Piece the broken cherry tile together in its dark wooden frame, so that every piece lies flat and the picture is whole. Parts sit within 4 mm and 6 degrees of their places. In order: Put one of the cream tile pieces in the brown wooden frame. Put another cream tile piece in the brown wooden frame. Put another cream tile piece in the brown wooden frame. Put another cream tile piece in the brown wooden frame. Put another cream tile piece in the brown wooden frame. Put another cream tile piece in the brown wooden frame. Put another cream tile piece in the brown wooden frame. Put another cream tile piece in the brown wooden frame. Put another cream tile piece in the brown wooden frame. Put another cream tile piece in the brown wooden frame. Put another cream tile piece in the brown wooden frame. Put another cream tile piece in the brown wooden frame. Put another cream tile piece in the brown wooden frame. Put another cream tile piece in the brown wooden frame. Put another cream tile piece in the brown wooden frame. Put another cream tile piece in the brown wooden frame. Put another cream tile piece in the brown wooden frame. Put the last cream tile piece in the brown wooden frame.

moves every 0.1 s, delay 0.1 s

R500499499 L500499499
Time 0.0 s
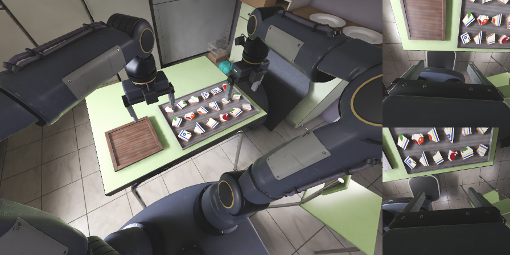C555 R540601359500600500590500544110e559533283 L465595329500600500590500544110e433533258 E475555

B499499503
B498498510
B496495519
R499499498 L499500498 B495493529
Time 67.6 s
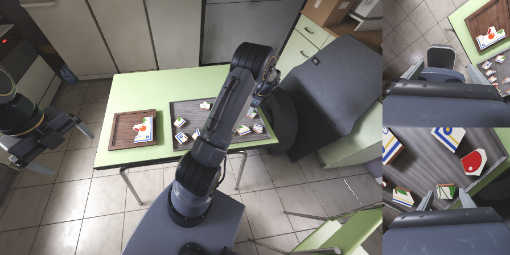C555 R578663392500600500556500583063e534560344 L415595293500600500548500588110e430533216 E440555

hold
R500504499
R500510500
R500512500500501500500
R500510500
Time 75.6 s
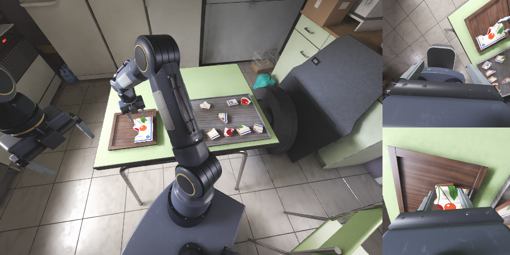C555 R425660375500600500592501539061e476551339 L415595293500600500548500588110e430533216 E440555

R543493492500523499500
R555498490500528500500
R564499490500533500500
R566499489500534500500
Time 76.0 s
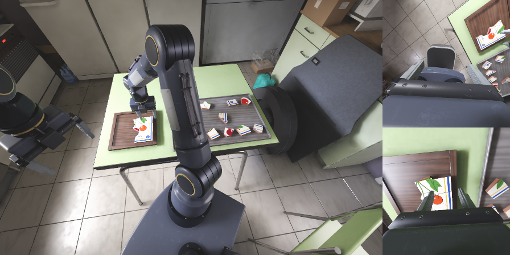C555 R448658372499600500600501498061e488543333 L415595293500600500548500588110e430533216 E440555

R568499488500535500500
R567499488499535500500
R566499489499535499500
R567499489500535499500
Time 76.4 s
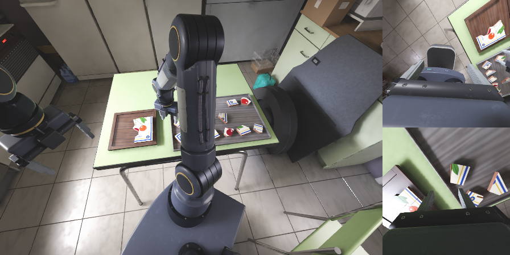C555 R473658368499600500589501454061e501538325 L415595293500600500548500588110e430533216 E440555

R567499488500535500500
R568499488500535500500
R568500488500535499500
R566500489500534499500
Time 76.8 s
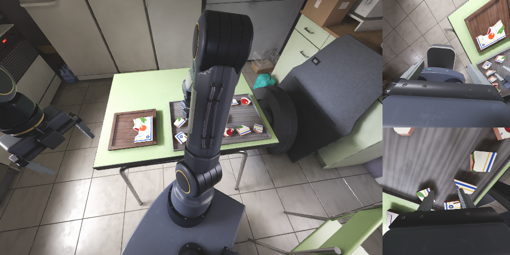C555 R505658364499600500548501412061e510535318 L415595293500600500548500588110e430533216 E440555

R566500489500534499500
R559501490500531500500
R551504491500527500500
R541507493500521499500
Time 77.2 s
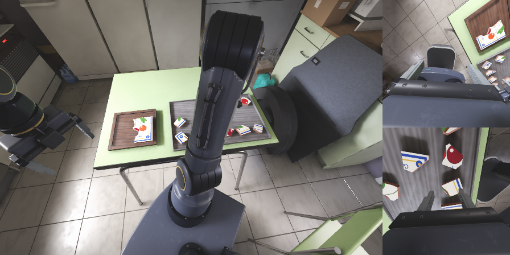C555 R530659360499600500503500400061e511536320 L415595293500600500548500588110e430533217 E440555

R531509495500515499500
R521508496500510500500
R514506497500507500500
R508503498500504499500
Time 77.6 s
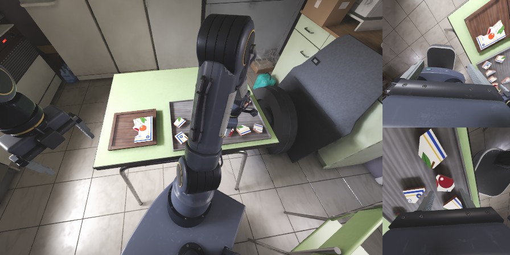C555 R540662359499600500487500401061e511539327 L415595293500600500548500588110e430533216 E440555

R503501498500502499500
R501500498
hold
hold
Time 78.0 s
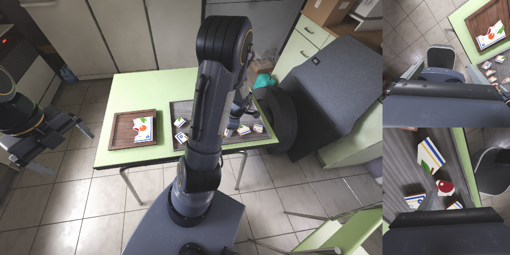C555 R542663359500600500484500401061e511539327 L415595293500600500548500588110e430533216 E440555

hold
R500504499
R500509500
R500511499
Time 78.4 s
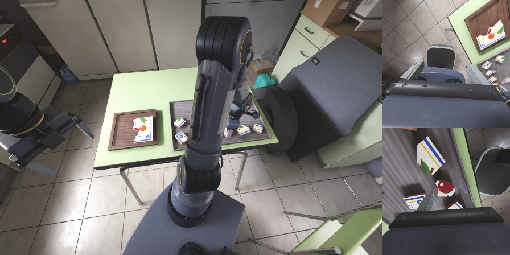C555 R541665359500600500484500401061e510540330 L415595293500600500548500588110e430533216 E440555

R500509499
R500505498
hold
hold
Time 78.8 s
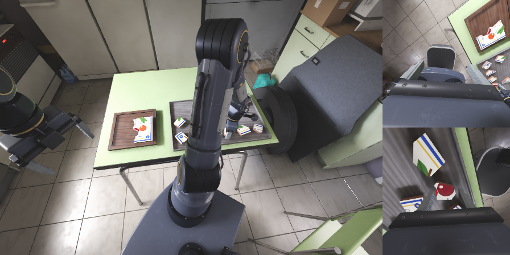C555 R541668358500600500484500401061e510542332 L415595293500600500548500588110e430533216 E440555

R500499500500500500477
hold
hold
hold
hold
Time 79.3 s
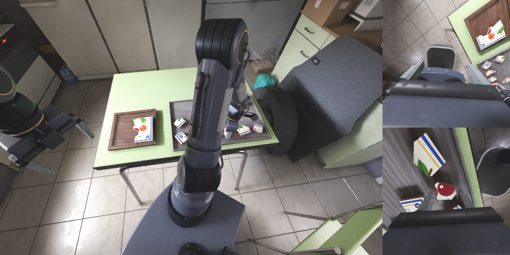C555 R541668359500600500484500401049e510542332 L415595293500600500548500588110e430533216 E440555

hold
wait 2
R500491499
R499483499
R492479498500497501500
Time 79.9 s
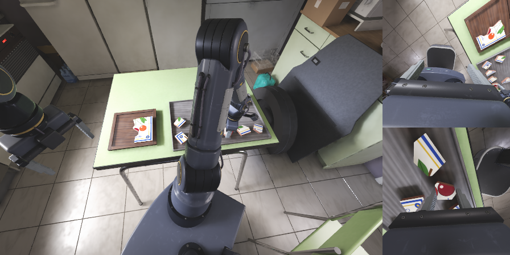C555 R541665359500600500484500401048e510540329 L415595293500600500548500588110e430533216 E440555

R482480498500493500500
R468483498500488500500
R457487498500484500500
R444492498500479500500
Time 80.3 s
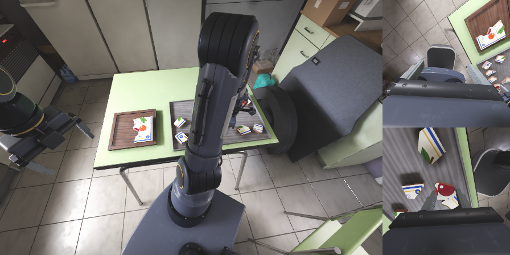C555 R531658358500600500497500400048e513534316 L415595293500600500548500588110e430533216 E440555

R437496497500476500500
R432498497500474501500
R432499497500475501500
R431499497500475501500
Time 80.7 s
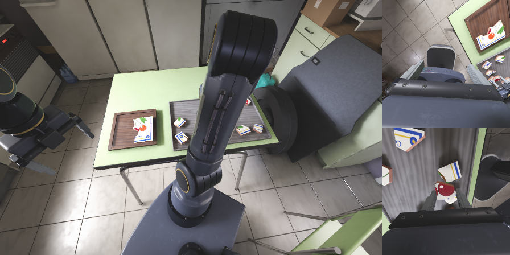C555 R504657357500600500532500405048e513534314 L415595293500600500548500588110e430533217 E440555

R431499496500474500500
R431499496500474501500
R431500497500474501500
R431499497500474501500
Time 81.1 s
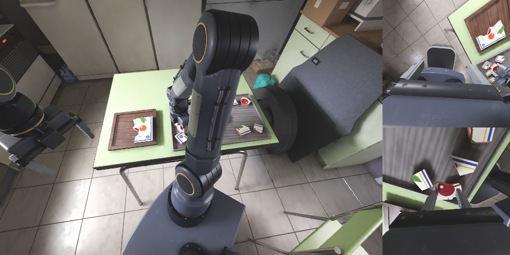C555 R471657356501600500569500427048e504535321 L415595293500600500548500588110e430533216 E440555

R432499497500475501500
R432499497500475501500e464511519
R433500497500475500500e463513518
R439501497500477500500
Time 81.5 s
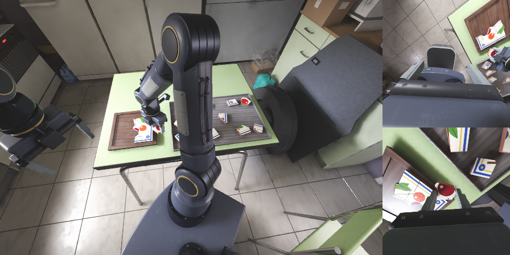C555 R442657354501600500590499457048e488540328 L415595293500600500548500588110e430533216 E440555

R448502497500480501500
R460505498500485501500
R469508498500488501500
R478508499500492501500
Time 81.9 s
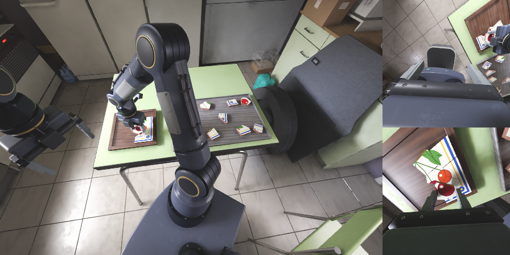C555 R426659353500600500598500479048e476546332 L415595293500600500548500588110e430533216 E440555

R487505499500495500500
R493503499501497500500
R497501499
hold
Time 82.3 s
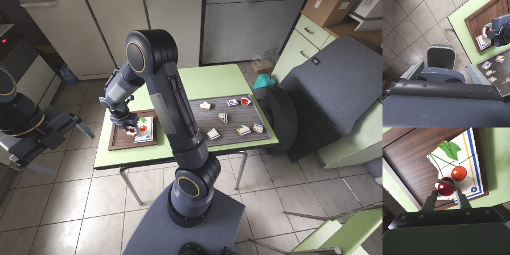C555 R420661353500600500599500486048e472548332 L415595293500600500548500588110e430533216 E440555

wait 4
R501500499
R500502499
R500504499
R501505499
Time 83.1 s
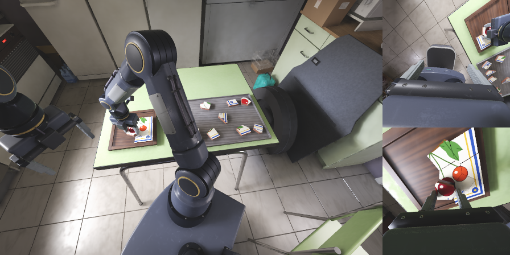C555 R420662353500600500599500486048e471548333 L415595293500600500548500588110e430533216 E440555

R502505499
R502504500
R502503500
R502503499
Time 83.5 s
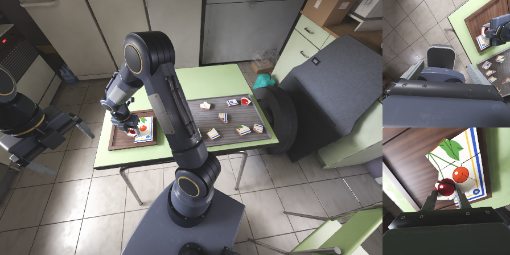C555 R420665353500600500599500486048e471549333 L415595293500600500548500588110e430533216 E440555

R502501499
hold
hold
hold
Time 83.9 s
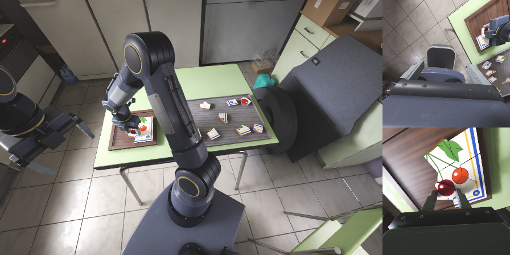C555 R421665353500600500599500486048e471549334 L415595293500600500548500588110e430533216 E440555

R500499499500500500515
R500499499500500500506
hold
hold
hold
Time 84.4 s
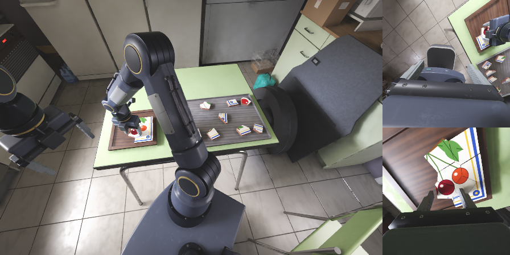C555 R421665353500600500599500486061e471549334 L415595293500600500548500588110e430533216 E440555

hold
hold
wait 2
R501494499
R502487499
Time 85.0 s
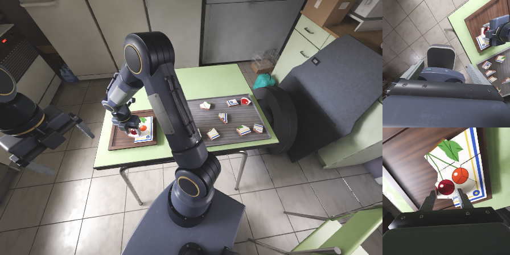C555 R421664353500600500599500486054e471549333 L415595293500600500548500588110e430533216 E440555

R509483499
R518483500
R531488501500502500500
R543494502
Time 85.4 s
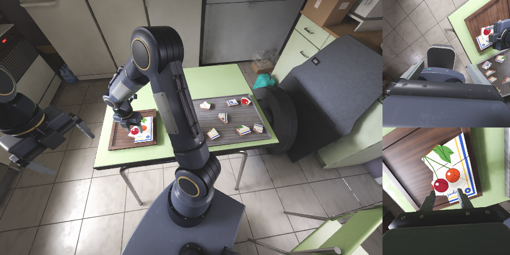C555 R428658354500600500599500484054e479544331 L415595293500600500548500588110e430533216 E440555

R554498503500502500500
R563499504500503500500
R567499503500503500500
R567499503500503500500
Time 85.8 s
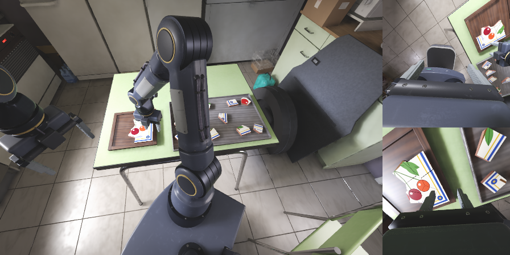C555 R454658356499600500598501481054e495539327 L415595293500600500548500588110e430533216 E440555

R567499503500503499500
R566499503500503499500
R568500503500503500500
R567500503500503500500
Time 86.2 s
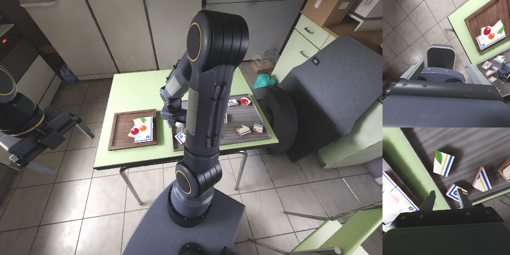C555 R482658358499600500597501477054e509536320 L415595293500600500548500588110e430533216 E440555

R567499503500503499500
R567499504500503499500
R567499504500503499500
R567499503500503499500
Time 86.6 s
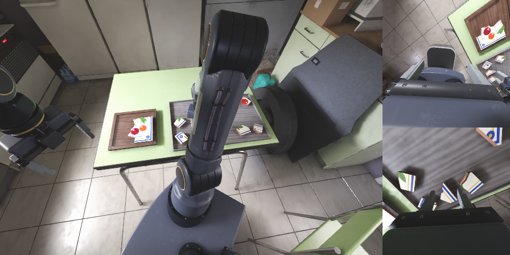C555 R511658361499600500596501472054e513535316 L415595293500600500548500588110e430533216 E440555

R567499503500502499500
R567500504500502500500
R567500504500503500500
R568499503500503499500
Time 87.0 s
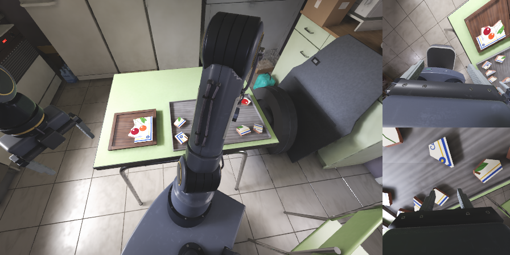C555 R540658363499600500595501468054e513537323 L415595293500600500548500588110e430533216 E440555

R567499503500502499500
R566500503501502499500
R560502503501502500500
R550504502500502500500
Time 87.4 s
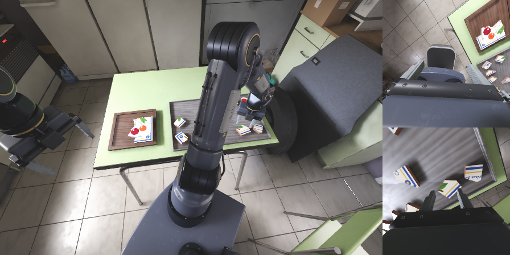C555 R570659365499600500593501464054e519546335 L415595293500600500548500588110e430533216 E440555

R540507501500502499500
R530509501
R520508501
R513505500500501500500
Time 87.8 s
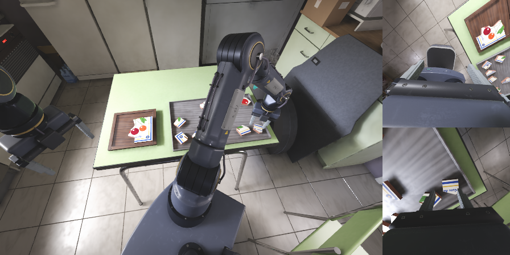C555 R581662366500600500593500463054e525554342 L415595293500600500548500588110e430533216 E440555

R508503500
hold
hold
R500499499
hold
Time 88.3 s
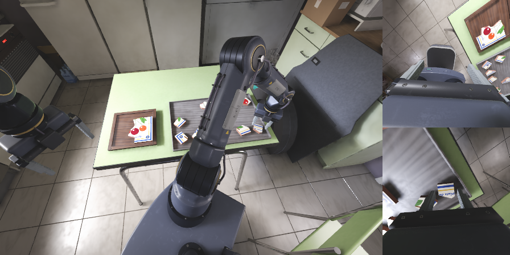C555 R583663366500600500592500462054e527555343 L415595293500600500548500588110e430533216 E440555

hold
R500504499
R500509499
R499511499
R499510499
hold
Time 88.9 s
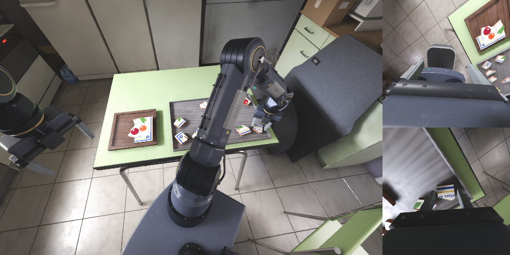C555 R583667366500600500592500462054e528557345 L415595293500600500548500588110e430533216 E440555

hold
R501499499
R501499499500500500479
hold
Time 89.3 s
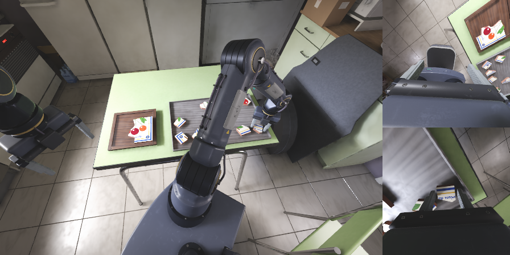C555 R583668366500600500592500462054e528558345 L415595293500600500548500588110e430533216 E440555

hold
hold
hold
hold
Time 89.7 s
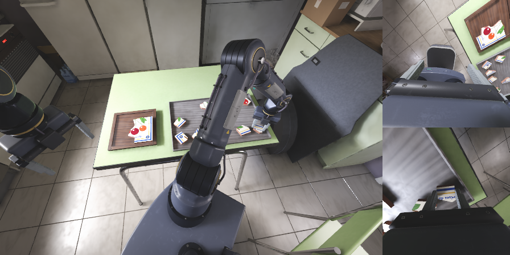C555 R583668366500600500592500462044e528558345 L415595293500600500548500588110e430533216 E440555

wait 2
R500491499
R498483499501499500500
R492479498501495500500
R483480497500489500500
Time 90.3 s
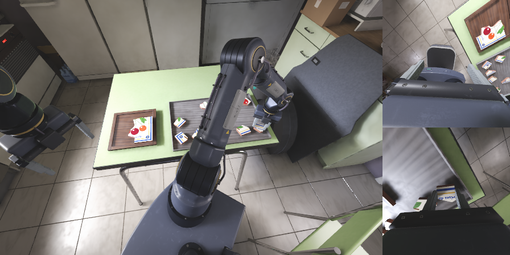C555 R581662366500600501593500464044e526554342 L415595293500600500548500588110e430533216 E440555

R471482496500482500500
R460486494500475500500
R449492493500468500500
R442497492499463500500
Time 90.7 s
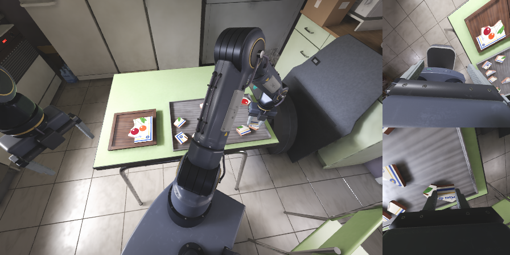C555 R568657364500600501600500493044e519543332 L415595293500600500548500588110e430533216 E440555

R439499492499461500500
R437499491500460500500
R437499491500460501500
R438499491500461501500
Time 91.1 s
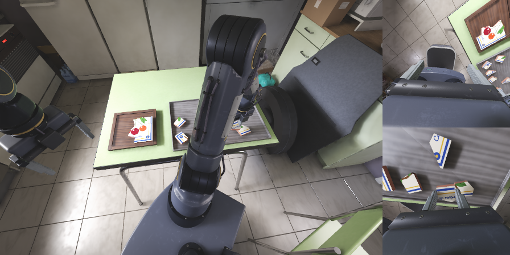C555 R539657360500600500583500556044e514536319 L415595293500600500548500588110e430533216 E440555

R437499491500461501500
R437499492500461500500
R438499492500461500500
R439499491500461501500
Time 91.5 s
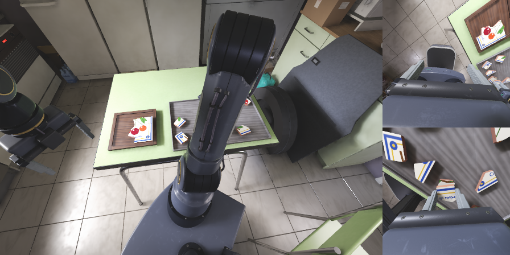C555 R515657357501600500544500590044e514533312 L415595293500600500548500588110e430533217 E440555

R438499491500461501500
R437499491500460501500
R438499491500461501500
R437499491500461500500
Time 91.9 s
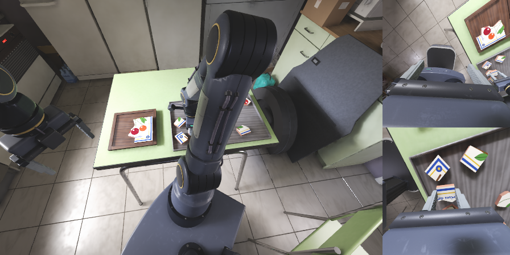C555 R488657353500600500486500599044e513534316 L415595293500600500548500588110e430533217 E440555

R438499491500461500500
R439499491500461501500
R438499492500461501500e478512528
R436499492500460501500
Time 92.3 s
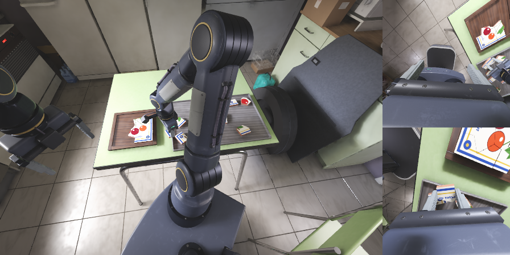C555 R458656349500600500428500569044e504538327 L415595293500600500548500588110e430533216 E440555

R437500491500461501500
R439499491500461500500
R445500492500465500500
R454502493500471501500
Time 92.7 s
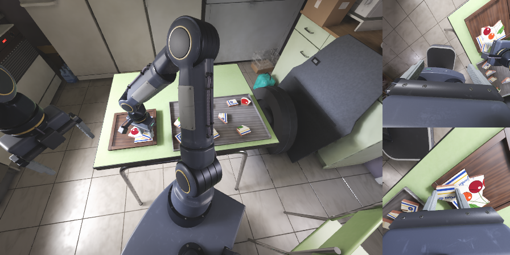C555 R435657346501600500403501525044e490546337 L415595293500600500548500588110e430533216 E440555

R464506494500477501500
R471508495500482501500
R481507497500488501500
R488505498501492500500
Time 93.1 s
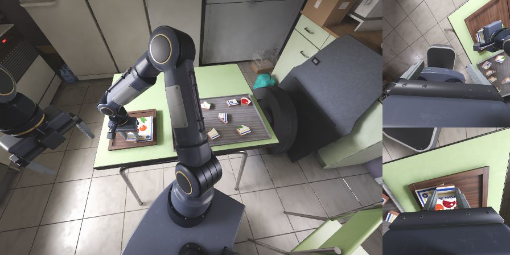C555 R420660343500600499400500493044e481552342 L415595293500600500548500588110e430533216 E440555

R494503498501496500500
R498501499500498500500
hold
R500499499
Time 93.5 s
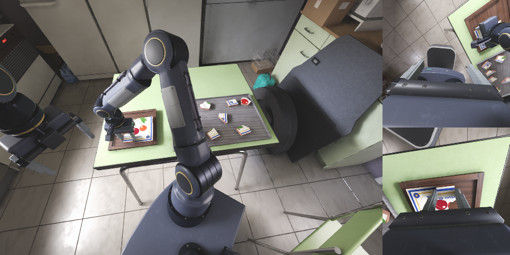C555 R418661343500600500401500487044e479553343 L415595293500600500548500588110e430533216 E440555

R500499499
hold
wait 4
R501501499
R501502500
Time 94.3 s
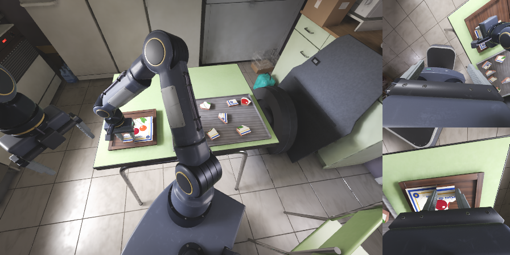C555 R418661343500600500401500487044e478553343 L415595293500600500548500588110e430533216 E440555

R500504500
R500505499
R500505500
R501503501
